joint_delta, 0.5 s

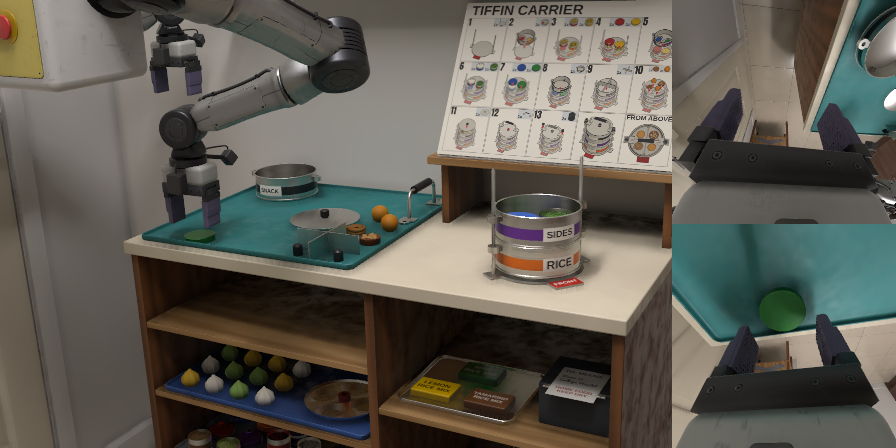R joints 67 12 -118 112 54 -71 106, 288 1 52, 0 0 -100, 11 -99 0, 73. L joints 53 43 -50 92 64 -103 37, 559 300 239, 0 0 -100, 0 -100 0, 94. Torso joints 491. Base. Camera -860 -1215 532, 76 58 -29, 60 -80 -5

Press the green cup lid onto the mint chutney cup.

R473492479454478530489500 L501500500500500499500500 B500500500
